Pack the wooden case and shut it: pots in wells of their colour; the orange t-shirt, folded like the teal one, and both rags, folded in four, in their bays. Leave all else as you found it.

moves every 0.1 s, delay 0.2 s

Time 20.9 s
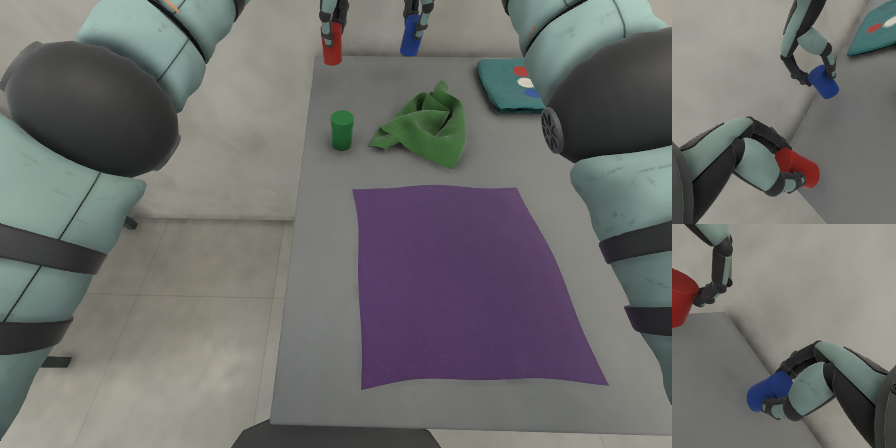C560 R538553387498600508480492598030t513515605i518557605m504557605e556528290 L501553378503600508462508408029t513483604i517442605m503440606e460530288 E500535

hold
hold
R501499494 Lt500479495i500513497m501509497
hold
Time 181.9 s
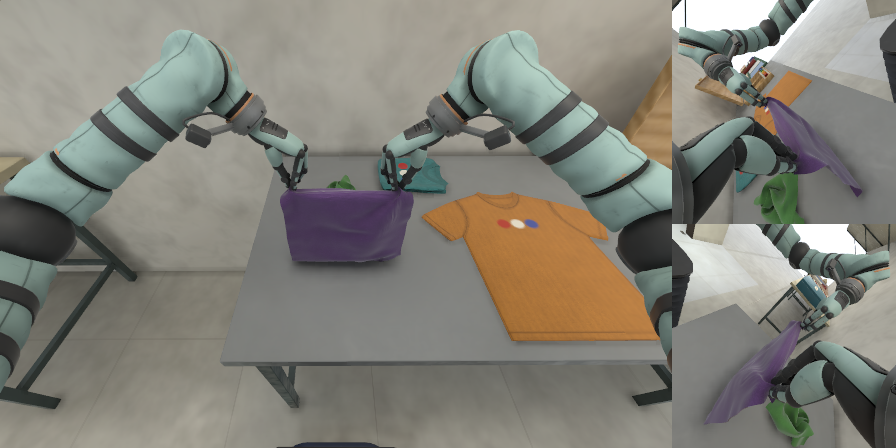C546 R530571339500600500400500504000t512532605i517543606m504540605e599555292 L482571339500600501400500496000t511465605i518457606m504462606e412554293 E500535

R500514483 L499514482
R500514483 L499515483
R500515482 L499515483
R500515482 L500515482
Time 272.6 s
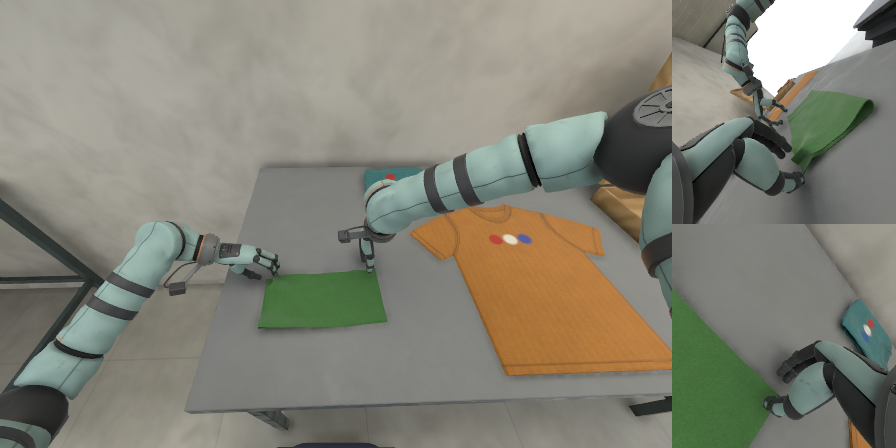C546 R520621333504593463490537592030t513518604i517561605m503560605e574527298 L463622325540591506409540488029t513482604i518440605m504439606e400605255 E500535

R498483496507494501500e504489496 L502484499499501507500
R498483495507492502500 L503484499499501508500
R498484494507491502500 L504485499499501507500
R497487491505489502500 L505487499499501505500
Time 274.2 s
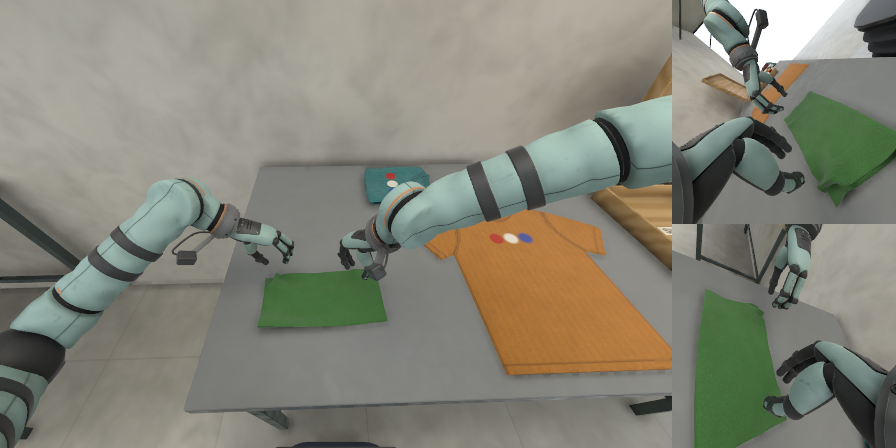C547 R512608318508599487428514568030t513518604i517561605m503560605e586520293 L471608325516599502402516490029t513482604i518440605m504439606e399590270 E500535

R494496486501486503500 L508495499500500503500
R494495487501485503500 L508495499500501503500
R494496487502485502500 L508495499500501504500
R494496486502486502500 L508494499500500503500
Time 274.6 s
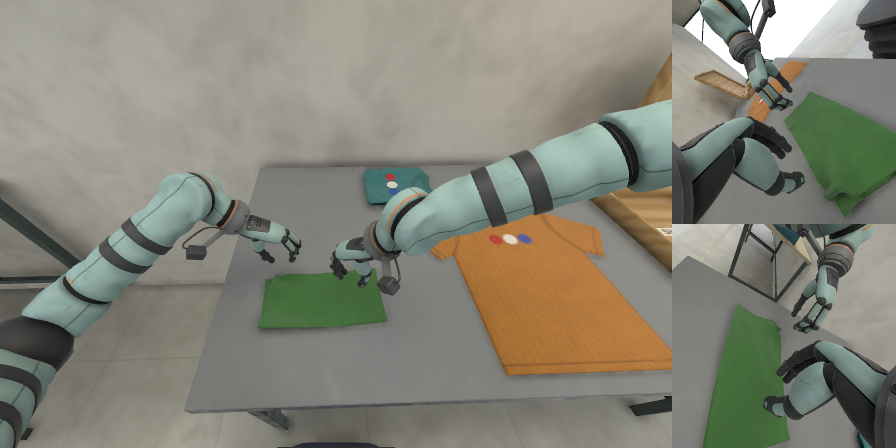C546 R510607313506599492414510550030t513518604i517561605m503560605e587520292 L474607326511599501401511490029t513482604i518440605m504439606e401588274 E500535

R494496486502485503500 L508494499500500503500
R494496487501485503500 L508495499500500503500
R494496487501486502500 L508495499500500503500
R495496487502486502500 L508495499500501503500
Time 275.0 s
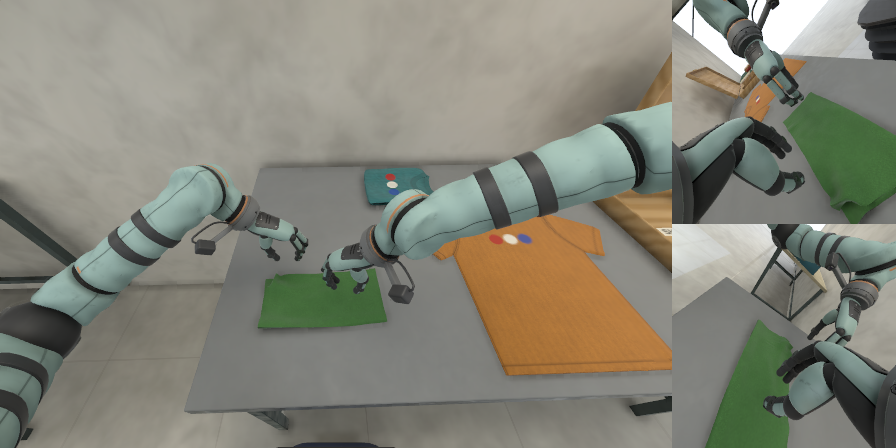C546 R507605308504600496404505529030t513518604i517561605m503560605e588520292 L478605326506600501401506491029t513482604i518440605m504439606e403586277 E500535

R495496488502486502500 L507496499500501503500
R496497490501490502500 L506496499
R497498492501494501500 L504496499500500501500
hold
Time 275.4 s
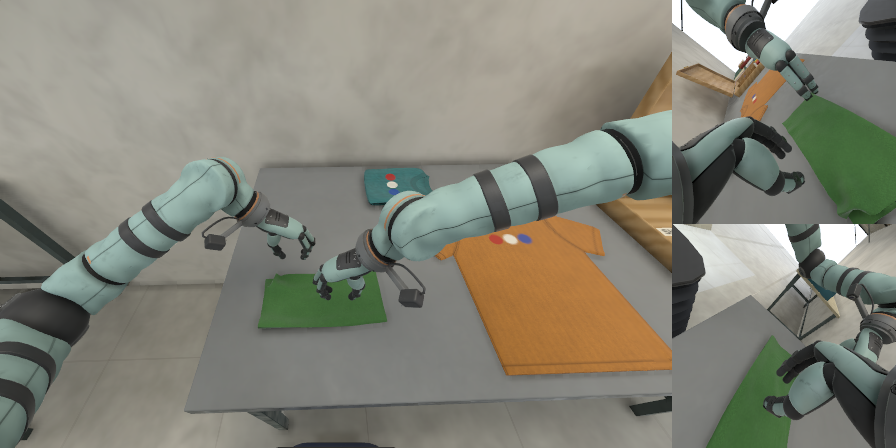C546 R504604303501600499400502508030t513518604i517561605m503560605e589523293 L481604326501600500400501492029t513482604i518440605m504439606e405583280 E500535

hold
hold
hold
R498501498t500499500m500501500 L504501499t500501501i500499500
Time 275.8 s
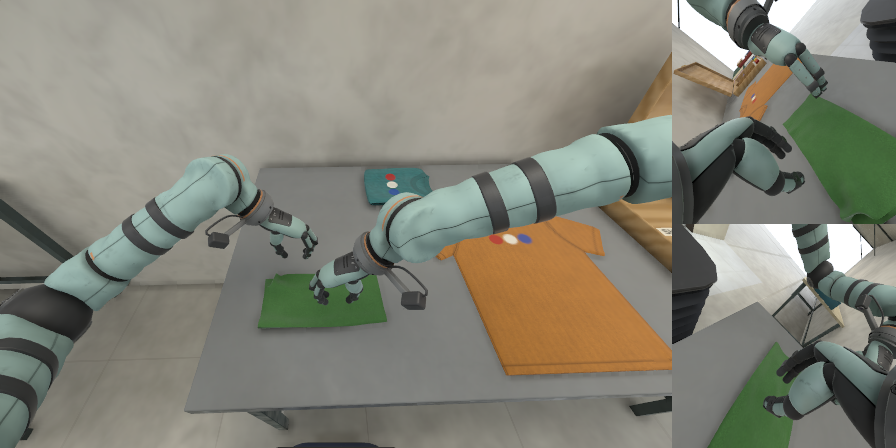C546 R503604301501600500400501502030t513518604i517561605m503560605e590524293 L482603326500600500400500492029t513482604i518440605m504439606e406582281 E500535

R496504498500499500500 L507504499
R494508498 L511508499t500501500
R492511498500499501500 L515511499500501500500e515512502
R490513498500498501500 L517513499
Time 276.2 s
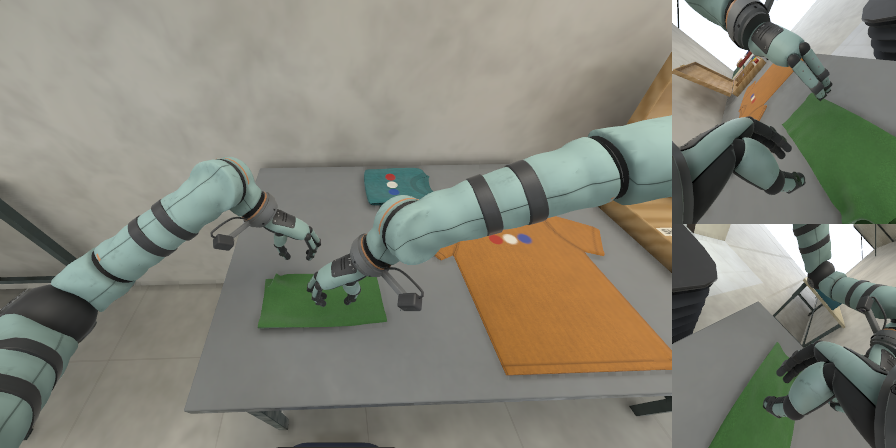C546 R502605301501600500400501501031t512518604i517561605m503561605e588525294 L484605326500600500400500492031t512482605i518439605m504439606e407583282 E500535

R490514498e485511508 L517514499
R490513498500499500500e485509507 L516514499
R491513498500499500500e488510506 L513513499500501500500
R495512497 L508511499
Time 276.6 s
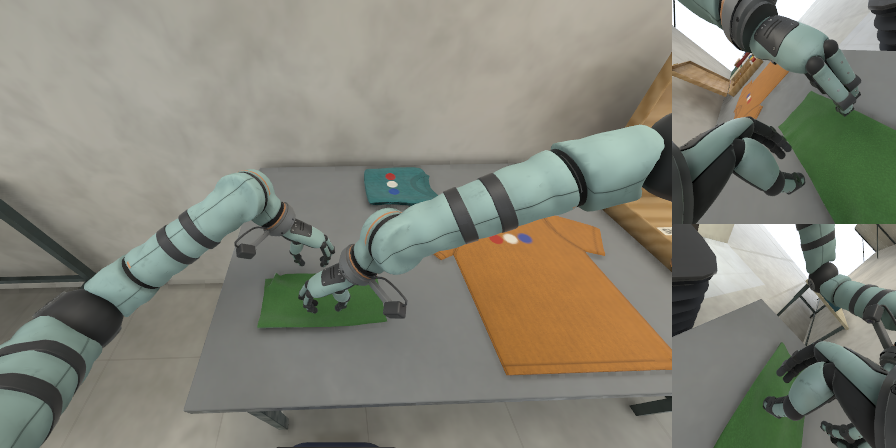C547 R498611301500600499400500499031t512518604i517561605m503561605e583528296 L491612326500600500400500493031t512483604i518439605m504439606e413588282 E500535

R499511497 L504511498
R500510498 L502510498
R500510499 L500510499
R500510499 L500509499
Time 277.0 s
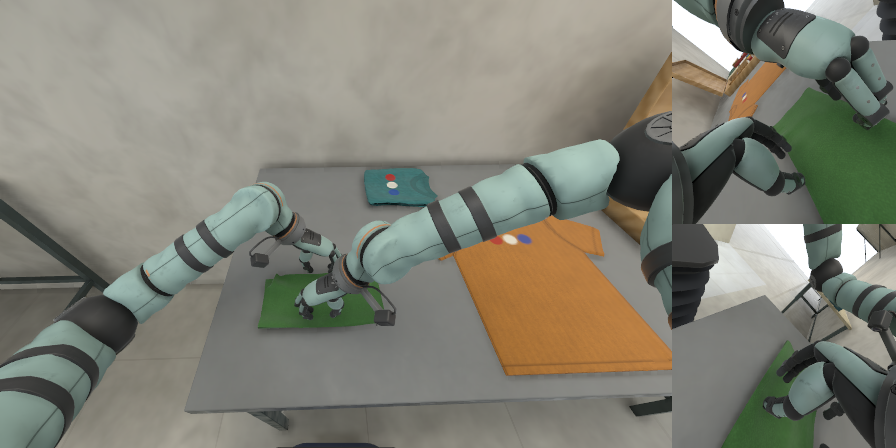C546 R496617300500600499400500499031t512518604i517561605m503561605e579532299 L494617326500600499400500494031t512483604i518439605m504439606e417592282 E500535

R500509498 L500508499
R500506498 L500506499
R500503498 L500503499
R500501498
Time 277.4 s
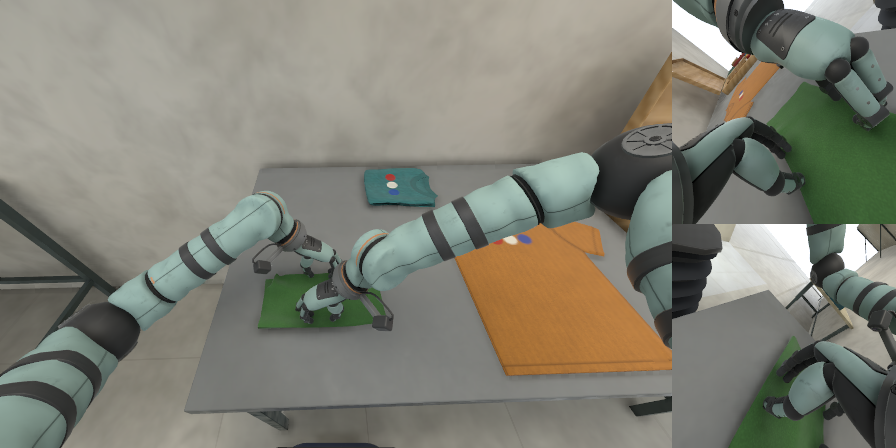C546 R496622301500600499400500499031t512518604i517561605m503561605e578536300 L494622326500600499400500494031t512483604i518439605m504439606e417594280 E500535

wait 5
R500499498
hold
hold
R500499498 L500500499
R500500498
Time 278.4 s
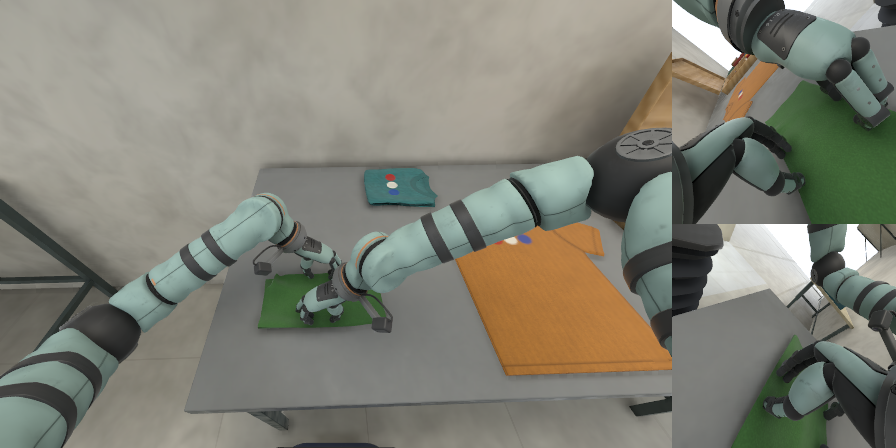C546 R496623301500600499400500499031t512518604i517561605m503561605e578537300 L494623326500600500400500494031t512483604i518439605m504439606e418595280 E500535

R500501498 L501501499
R500502498 L501501499
R500502498 L500501499
R500501498
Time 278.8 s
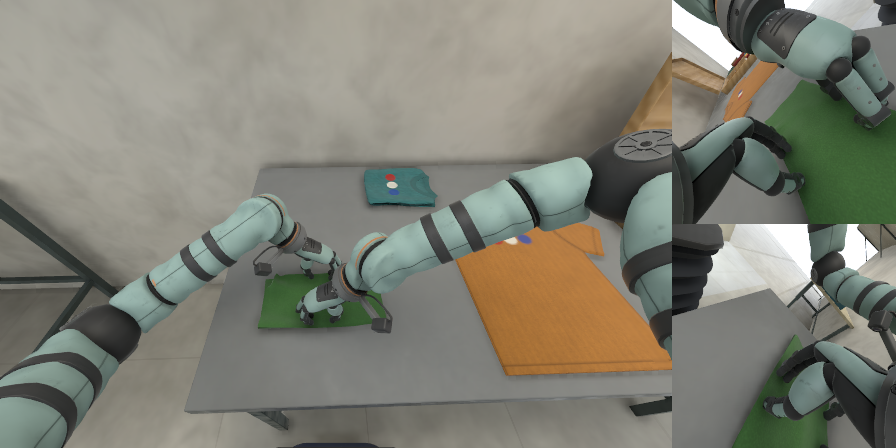C546 R496624300500600499400500499031t512518604i517561605m503561605e578537300 L494624326500600499400500494031t512483604i518439605m504439606e418595280 E500535

R500500498 Lm500499500
R500500499
Ri501500500 L500500499
R500500498 Lm499499500
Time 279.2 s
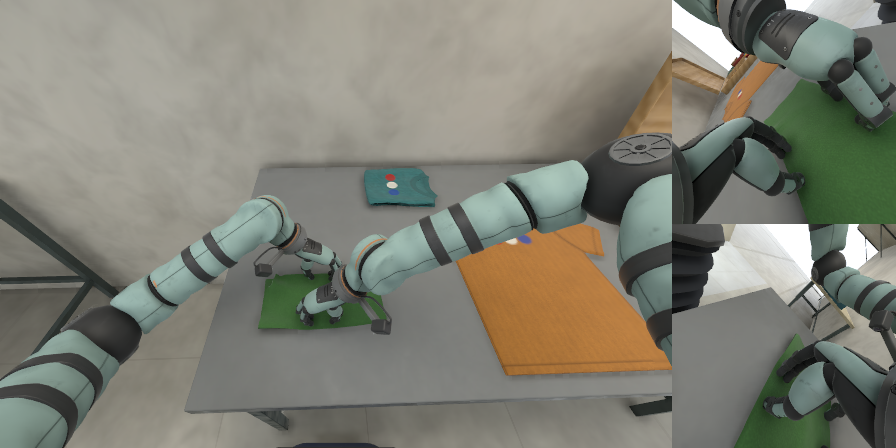C546 R495625301500600499400500499031t512517604i517561605m503561605e578538300 L494624326500600500400500494031t513483604i518439605m504439605e418595280 E500535

Ri501501500
Rt500500501
Rm500500501
Rt500505500i500495500m500496500 Lt500495500i500505500m500504500
Rt500506500
R500501499m500495500 L500500499i500506500m500505500
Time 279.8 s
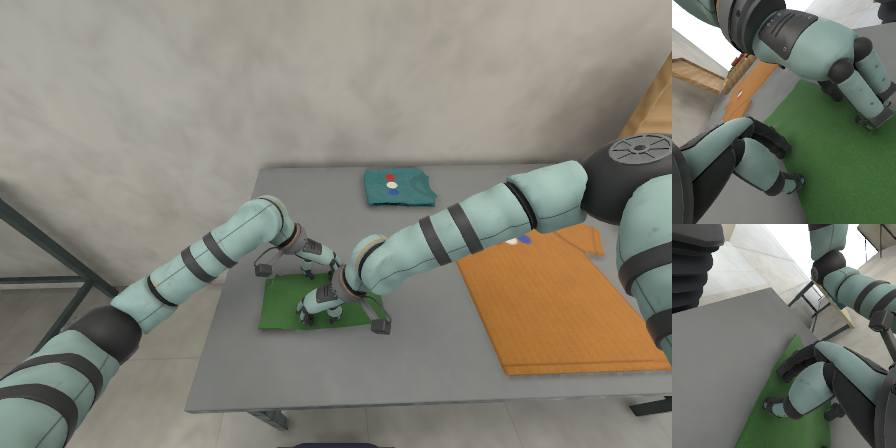C546 R495625301500600499400500499031t512517605i518561605m503561605e578538300 L494624326500600500400500494031t512483604i518439605m503439605e418595280 E500535

Rt500505500i500495500m500495500 Lt500496500i500506500m500505500
Rt500505500i500495500m500496500 Lt500496500i500506500m500505500
Rt500505500i500495500m500495500 L500501500i500506500m500505500
Rt500505500i500494500m500495500 Lt500496500i500506499m500505500
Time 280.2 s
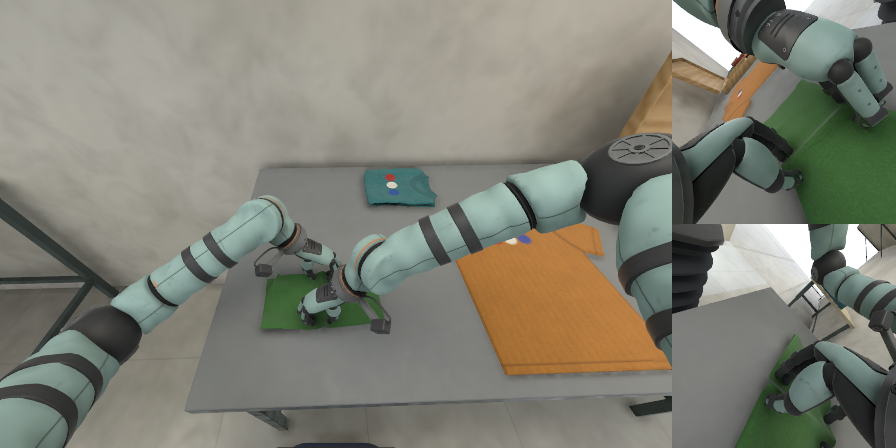C546 R495625301500600499400500499021t512522605i518556605m503556605e578538300 L494624326500600500400500494021t512478604i518444606m503444605e418595280 E500535

Rt500506500i500495500 Lt500496500i500506499m500504500
Rt500506500i500494500m500495500 Lt500496500i500506500m500504500
R501500499t501506500i500494500m500495500 Lt500495500m500504500
Rt501507499i500494499m500495500 Lt500495500i500505500m500504500
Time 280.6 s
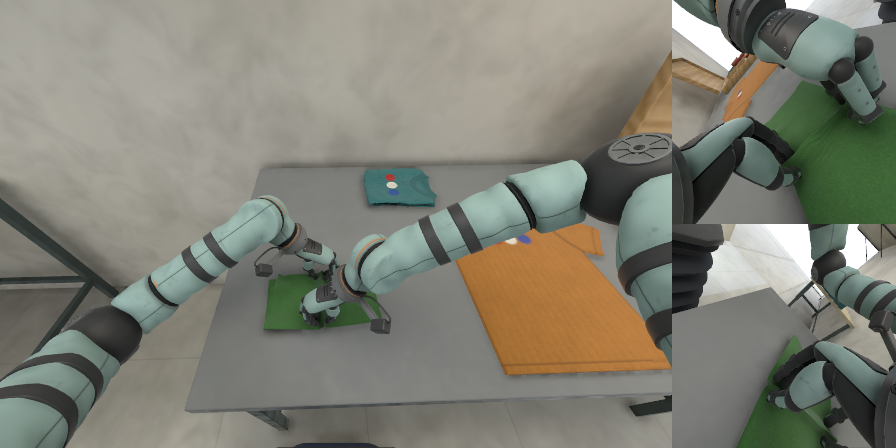C546 R495625301500600499400500499010t512527605i518549606m503550605e578538301 L494625326500600500400500494011t513475604i518451605m503450605e418595280 E500535

Rt501507499i500493498m500495500 Lt500495500i500507499m500504500
R500501498t500507499i499493498m500495500 Lt500493499m500505500
Rt500502500m500495500 L499501499t500498499i500507498m500505500
Rt501502499m500494500 Li500502499m500505500
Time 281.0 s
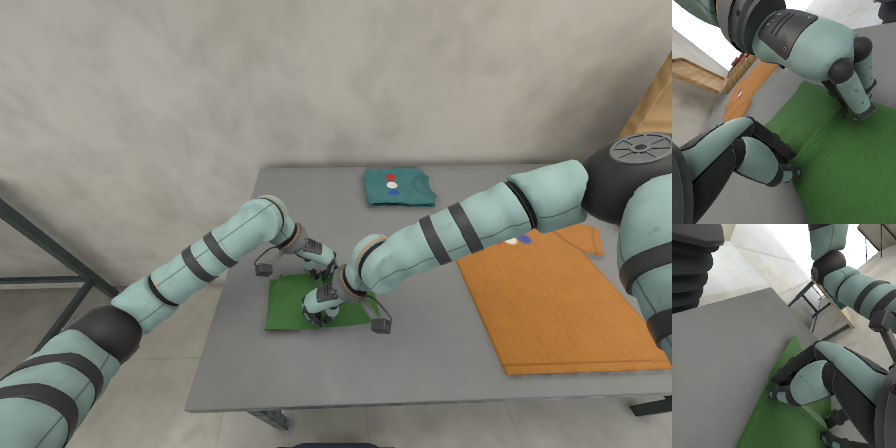C546 R495625301500600499400500499001t512531605i518544606m503545605e578538300 L494624326500600500400500494005t513473605i518455606m503454605e418595280 E500535

R500501499t501505499i500497499m500498499 Lt500496499i500503499
Rt501511497i500496499m500498498 Lt501490498i499505498m501501499
Rt502516496i499494498m501497498 Lt501486496i499509497m501501498
Rt502517495i499492497m501496498 Lt501484495i498510496m501502498
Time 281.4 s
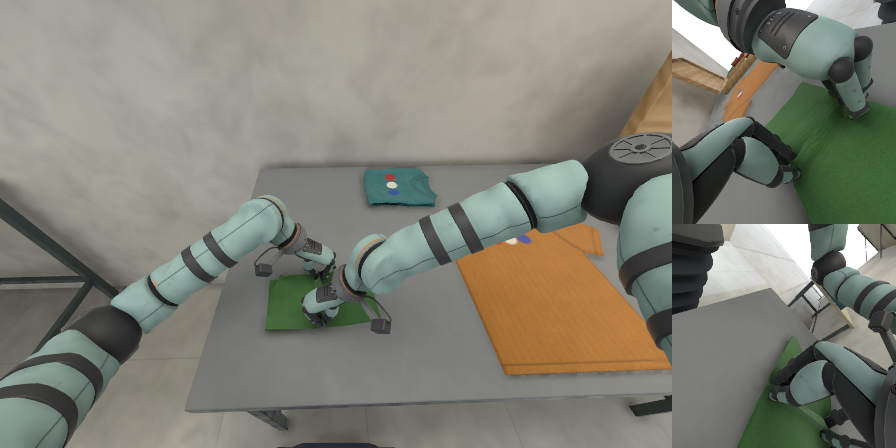C546 R495624301500600499400500499000t512529606i518542605m503541606e578538300 L494624326500600500400500494003t512474605i518456606m503459606e418595280 E500535

R500500499m501495498 L500502500
Rt502517494i499491496m500494497
R500501499
hold
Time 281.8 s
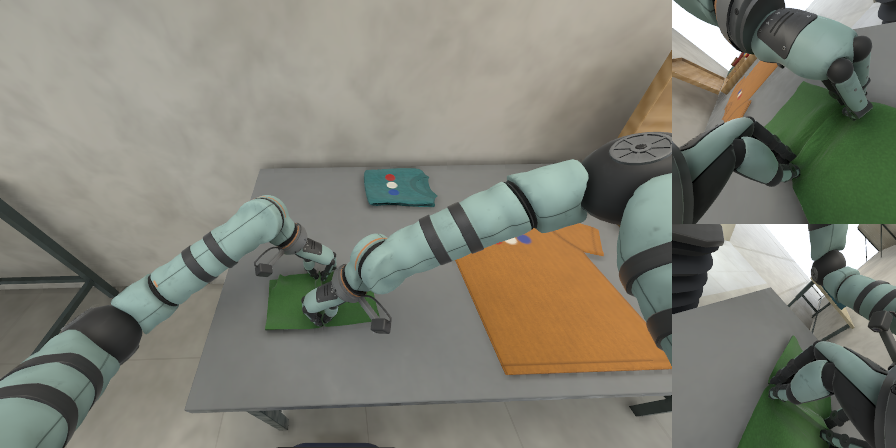C546 R495624301500600499400500499000t512532606i518543606m504543606e578538300 L494624326500600500400500494002t512472605i517457606m504458605e418595280 E500535

L500501500
R500502499i499492497
hold
R501501498
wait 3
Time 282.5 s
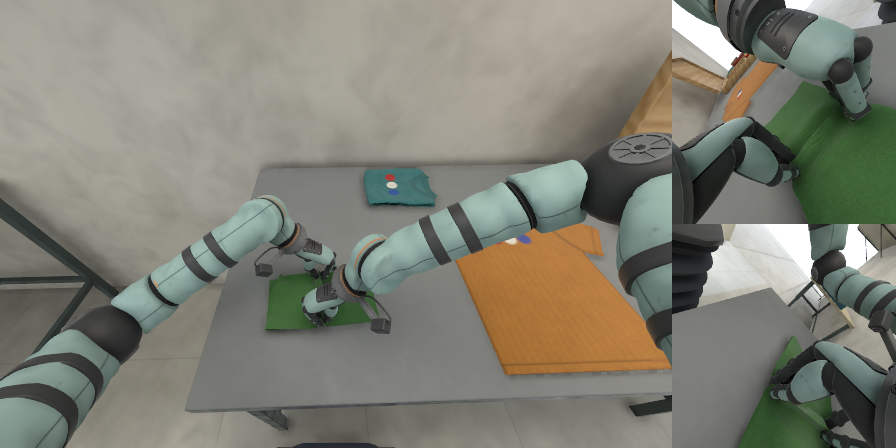C546 R495624301500600500400500499000t511532605i519542606m503543606e578538301 L494624326500600500400500494002t512472605i517457606m504458605e418595280 E500535

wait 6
R500499499 L500498500
R500497499 L500496500
R500494499 L500493499
R500490498 L500490499
R500489497 L500489498
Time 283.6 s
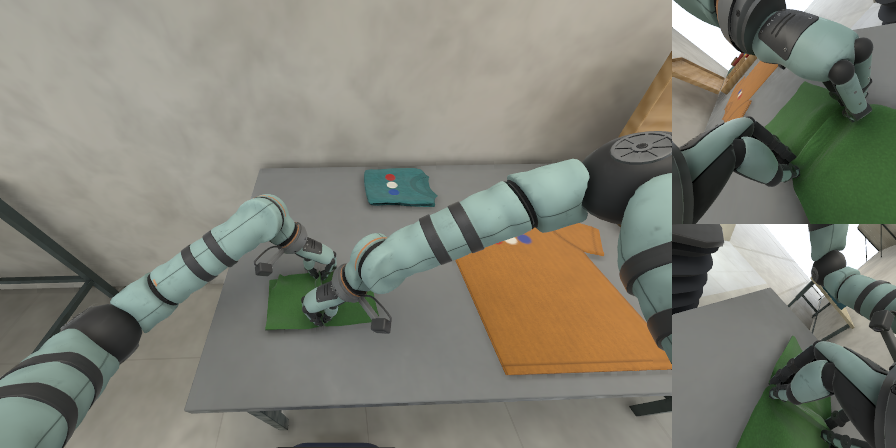C546 R495624301500600499400500499000t511532605i519542606m503543606e578538300 L494624326500600499400500493002t511472605i517457606m504457605e418595280 E500535

R501489497 L500488498
R500488498 L500488499
R500487498 L500487500
R500486498 L500485499
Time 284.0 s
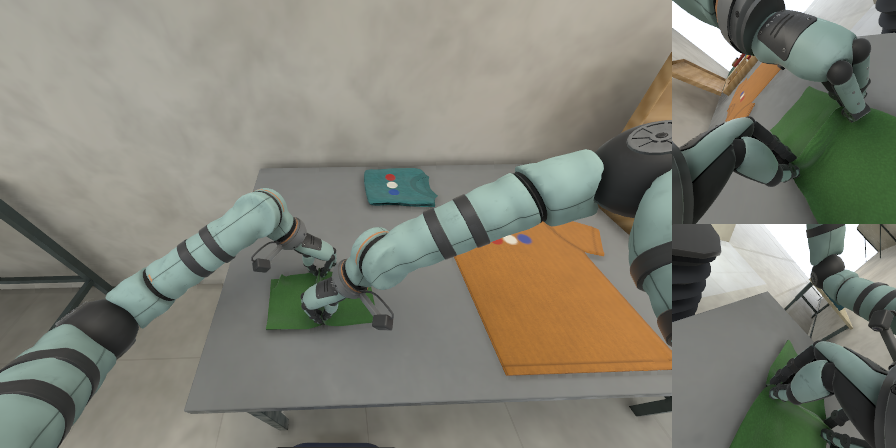C546 R496620300500600499400500499000t511532605i519542606m503543606e579535299 L494620326500600500400500494002t511472605i517457605m504457605e417593281 E500535

R500484498 L500484499
R500482498 L500482499
R500481498 L500481499
R500481499 L500480499
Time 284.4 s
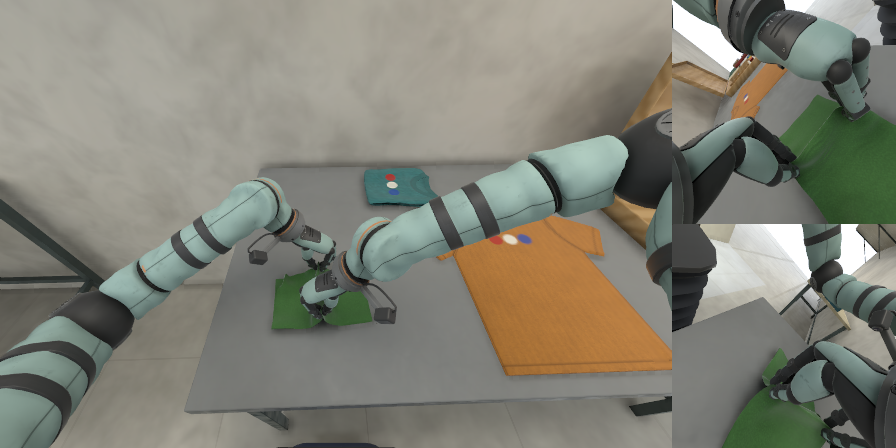C546 R495614300500600499400500499000t511532605i519542606m503543606e580530298 L494614326500600500400500494002t511472605i517457605m504457605e416589283 E500535

R500480499 L501479499
R500480498 L500480499
R500480498 L500480499
R500480498 L500479499
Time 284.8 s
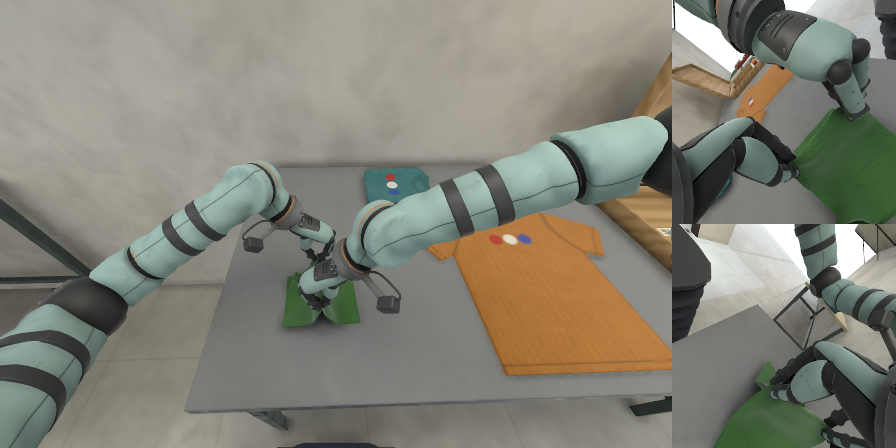C546 R495606300500600499400500499000t511532605i519542606m503543606e582526296 L494605326500600500400500494002t511472605i517457605m504457605e415584286 E500535

R501480499 L500480499e502492505
R501480499 L501480500
R500480500e505494496 L501480501
R502480503e505495496 L501479503
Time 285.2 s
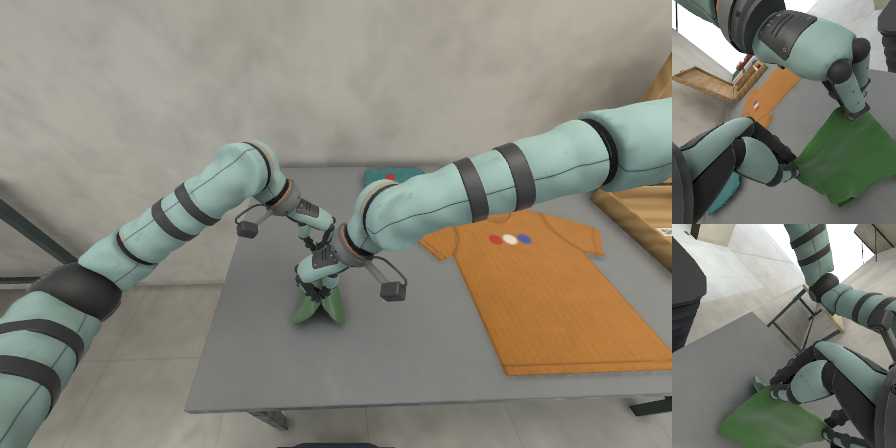C546 R496597300500600499400500499000t511532605i519542606m503543606e584522294 L494597326500600500400500494002t511472605i517457605m504457605e415579288 E500535

R503480505e507496496 L503480505
R504480508e506499497 L504480508501499500500
R505481510500501500500e506499497 L505480510
R506482511500502500500 L506481512
